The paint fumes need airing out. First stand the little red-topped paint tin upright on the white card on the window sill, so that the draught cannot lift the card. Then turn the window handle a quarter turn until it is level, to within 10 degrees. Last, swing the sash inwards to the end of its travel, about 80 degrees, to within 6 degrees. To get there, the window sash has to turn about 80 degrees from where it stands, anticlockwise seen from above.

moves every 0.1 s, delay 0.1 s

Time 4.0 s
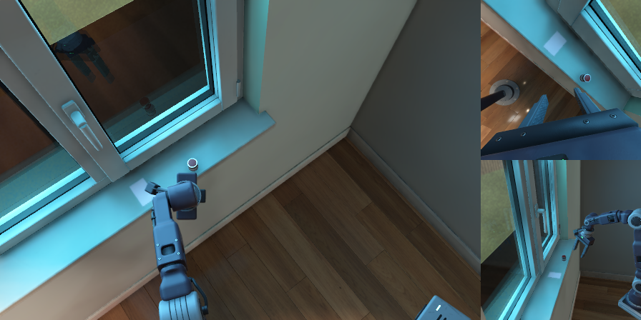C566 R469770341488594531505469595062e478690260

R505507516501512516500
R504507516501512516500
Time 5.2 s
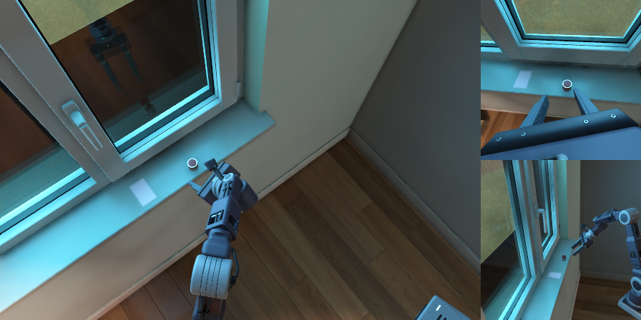C566 R474778360451570551564489576059e492696278

R505506515502510515500
R504505512501508512500
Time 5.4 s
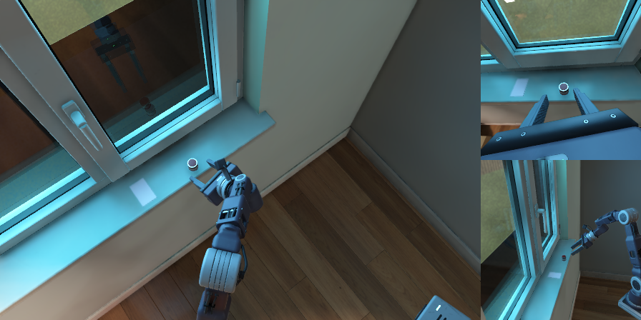C566 R475779363447564556570496571059e496698281

R503504507501505508500
R501502503
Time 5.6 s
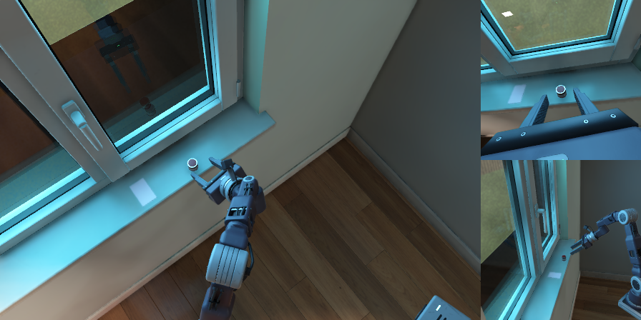C566 R476780365446560558573500568059e498700282

hold
hold
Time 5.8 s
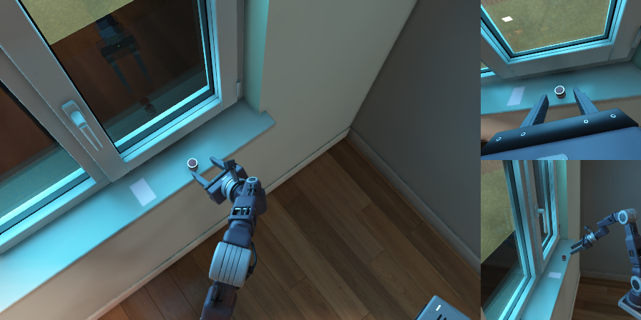C566 R476780365445560559574500568059e498700283

R499501501
R495505504
R491511508500499500500
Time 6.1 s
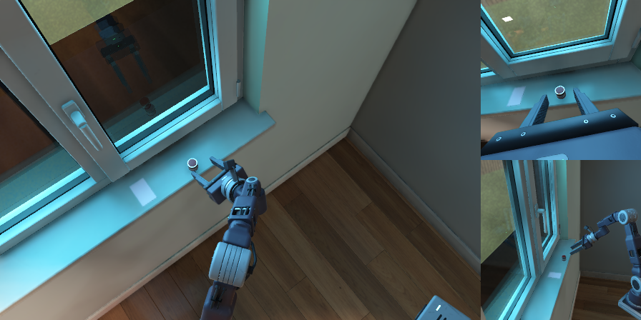C566 R476781366445560559574500568059e498700283

R484520514500497500500
R480526518500496500500
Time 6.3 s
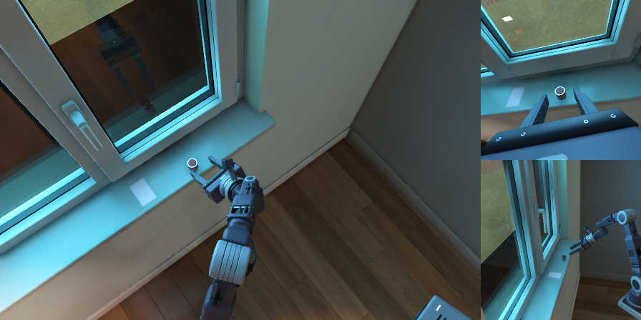C566 R474783367445560558573500568059e498702287

R480526518500497500500
R483522515500498500489
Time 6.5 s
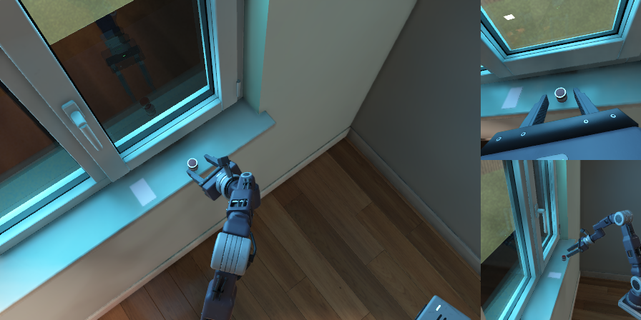C566 R469789371443560557571500571059e499706292

R487516512
R490511509
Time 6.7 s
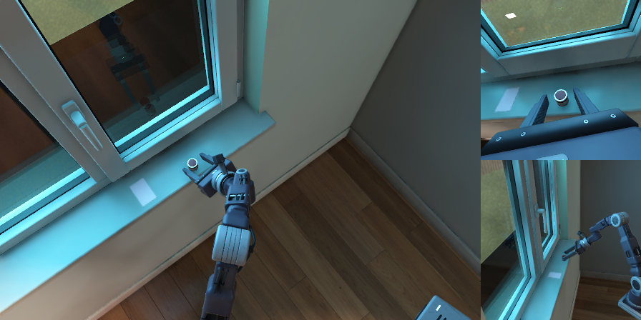C566 R466793374442560556570500571059e498709296

R495506506
hold
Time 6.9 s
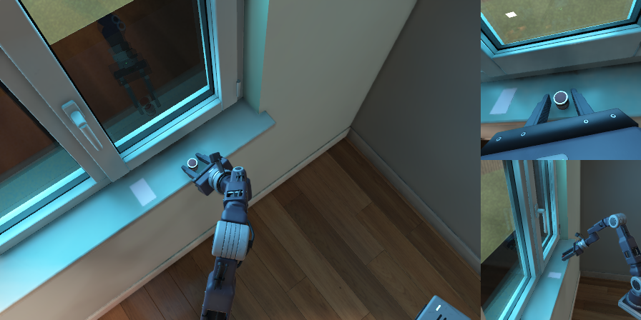C566 R464794376442560556570500572048e498710297

hold
R500500500500500500460
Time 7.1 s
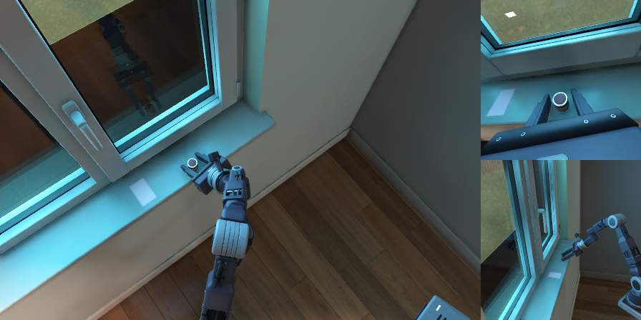C566 R464795376442560556570500571048e498710297

R500500500500500500460
R500500500500500500469
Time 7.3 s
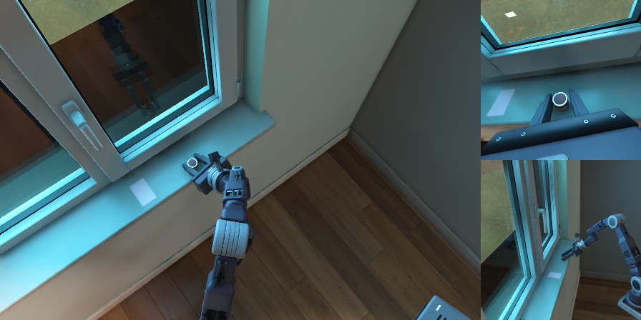C566 R464795376443560556570500571031e498710297

hold
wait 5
R497493498
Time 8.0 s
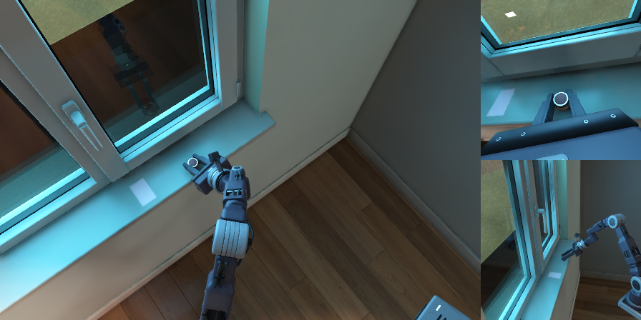C566 R464795376443560556570500571030e498710297

R492487495500499500500
R479482488500495500500
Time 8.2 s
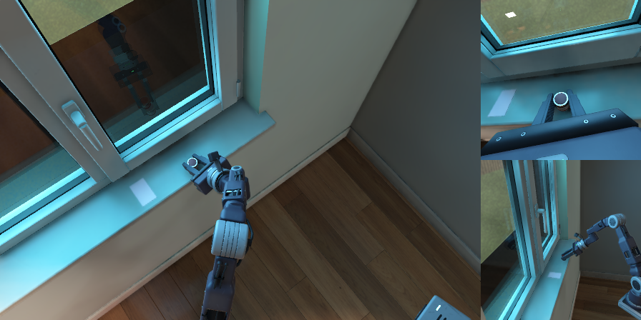C566 R463792375442560556570500572030e497709296

R467482482500490500500e483488489
R457486477500487500500
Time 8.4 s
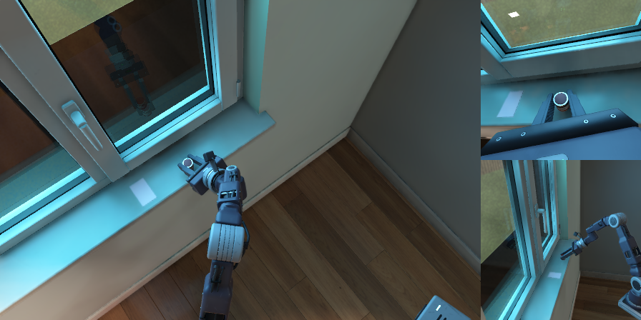C566 R457789372439560553566500575030e494706293

R453491474500486500500
R452496473500486500500
